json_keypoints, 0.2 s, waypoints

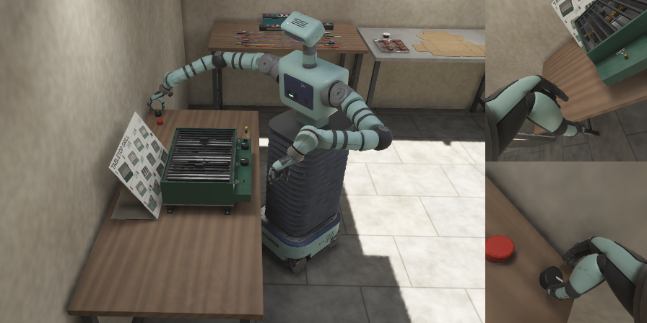R 483 -713 44, 0 0 -100, 78 -62 0, 49, tips 13 8 105, 18 70 105, 4 70 105. L 548 331 211, 0 0 -100, -94 34 0, 31, tips 13 -9 105, 12 -69 106, 5 -36 62. Base. Camera 1423 1152 1176, -52 -61 -59, -77 64 1
{"right": {"points": [483.7, -712.5, 164.2, 456.2, -691.2, 44.3, 510.1, -734.1, 44.1], "thumb": [12.6, 8.5, 104.6], "index": [17.6, 70.1, 105.2], "middle": [3.7, 69.7, 105.4]}, "left": {"points": [548.0, 330.7, 331.3, 524.5, 339.1, 211.3, 572.3, 322.0, 211.4], "thumb": [13.3, -9.1, 104.8], "index": [12.4, -68.8, 105.7], "middle": [5.4, -36.3, 61.9]}, "base": [0.0, 0.0, 0.000]}

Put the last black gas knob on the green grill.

{"right": {"points": [480.3, -711.8, 140.4, 454.2, -690.2, 20.2, 507.1, -734.6, 20.6], "thumb": [12.7, 7.8, 104.5], "index": [17.6, 70.3, 105.2], "middle": [2.9, 69.8, 105.1]}, "left": {"points": [547.8, 331.4, 331.3, 524.1, 339.5, 211.2, 572.5, 322.2, 211.4], "thumb": [13.2, -9.3, 104.8], "index": [12.4, -68.8, 105.8], "middle": [5.5, -36.3, 62.0]}, "base": [0.0, -0.5, 0.001]}
